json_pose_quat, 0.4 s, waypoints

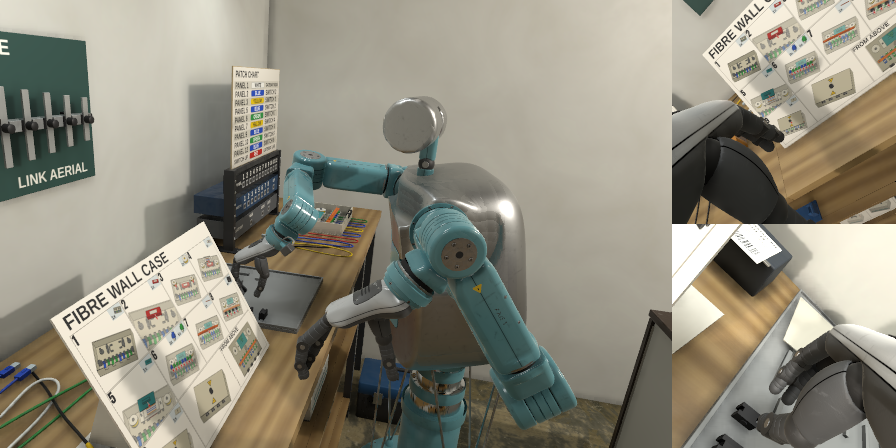R 494 79 72, 0 -1 -100, 99 -16 0, 21, tips 16 29 124, 22 64 126, 4 65 126. L 271 542 199, 0 0 -100, -100 0 0, 96, tips 15 12 123, 21 -106 124, 4 -106 125. Base. Camera 305 1091 574, 0 -95 -30, -100 -3 8
{"right": {"position": [0.494, 0.079, 0.072], "rotation": [0.003, 0.761, 0.649, -0.002], "gripper": 0.021, "thumb": [0.016, 0.029, 0.124], "index": [0.022, 0.064, 0.126], "middle": [0.004, 0.065, 0.126]}, "left": {"position": [0.271, 0.542, 0.199], "rotation": [0.000, -0.707, 0.707, 0.000], "gripper": 0.096, "thumb": [0.015, 0.012, 0.123], "index": [0.021, -0.106, 0.124], "middle": [0.004, -0.106, 0.125]}, "base": [0.000, 0.000, 0.000]}

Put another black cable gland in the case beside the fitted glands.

{"right": {"position": [0.496, 0.083, 0.030], "rotation": [0.003, 0.758, 0.652, 0.001], "index": [0.022, 0.065, 0.126]}, "left": {"position": [0.271, 0.541, 0.199]}}
